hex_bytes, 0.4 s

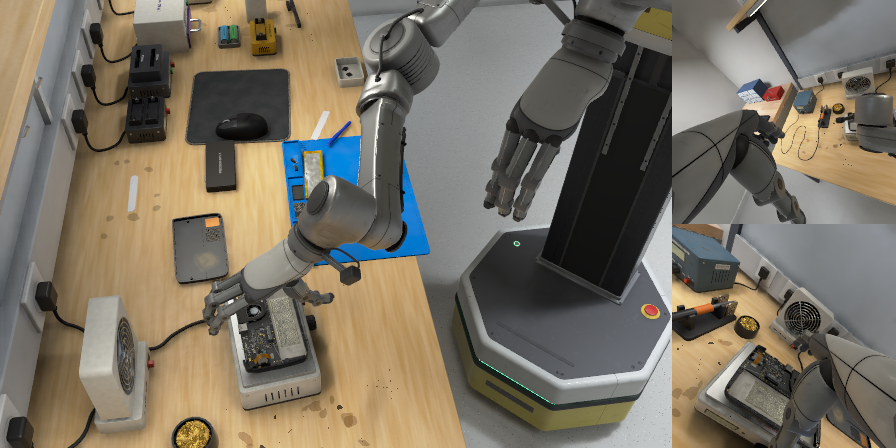R -105 906 642, -1 100 0, -97 -1 -24, 104, tips 6 -39 115, 25 142 112, 7 143 112, -11 143 108. L 214 567 611, 0 100 0, 61 0 79, 104, tips 9 10 133, 25 -112 135, 6 -113 135, -11 -113 131. Camera 1001, -1 73 68, 100 1 0

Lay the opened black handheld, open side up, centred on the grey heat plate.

7F76EB4E081A80A802000800800800800800800800800800800800800800800800800800800000800800800800800800800800800800800800
